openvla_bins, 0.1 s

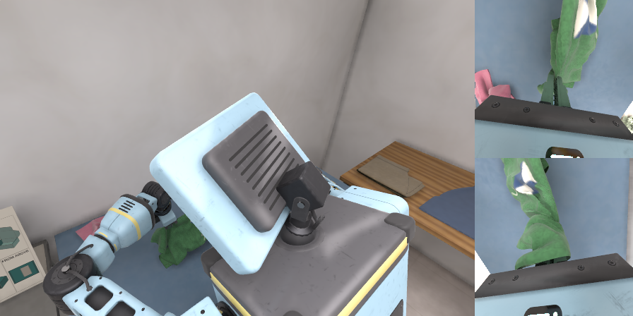R -75 155 1040, -28 75 60, -56 -64 53, 2. L -264 256 941, -2 67 74, 60 60 -53, 4. Base. Camera 911, 2 -82 -57

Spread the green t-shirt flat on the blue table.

128 124 125 132 128 131 0 128 120 121 132 126 128 13 128 128 128
